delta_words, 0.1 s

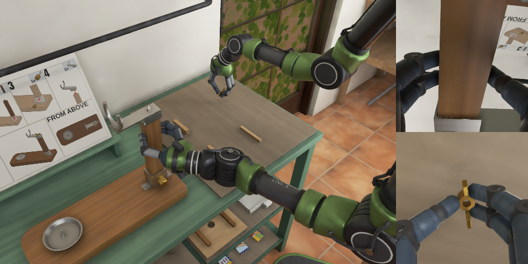R 80 798 1131, 0 100 0, 87 0 -48, 7, tips 0 -11 144, 12 14 146, -12 13 146. L -131 619 691, -64 0 77, -77 0 -64, 38, tips 0 29 144, 12 -26 146, -12 -27 146. Base. Camera 859, -1 67 75, 100 1 0

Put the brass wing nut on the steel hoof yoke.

R left 20 up 52 near 34 tipnear 1 ccw 7 tipright 1 close 7t500511495i500492497m500491497 L right 2 away 2 tipaway 0 close 15t500469488i500523492m500524492 B500500500
